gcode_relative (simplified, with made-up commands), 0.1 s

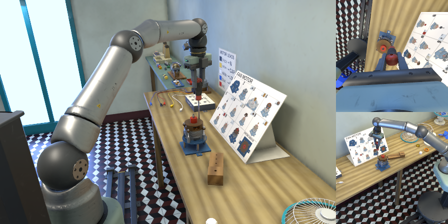R 659 -235 278, 1 1 -100, 75 -66 0, 29. Base. Camera -439 -409 610, 89 25 -38, 25 -97 -7

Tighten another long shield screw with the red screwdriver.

G91 G1 X0.4 Y0.4 Z0.0 A-0.2 B0.2 C-10.9 S20.7
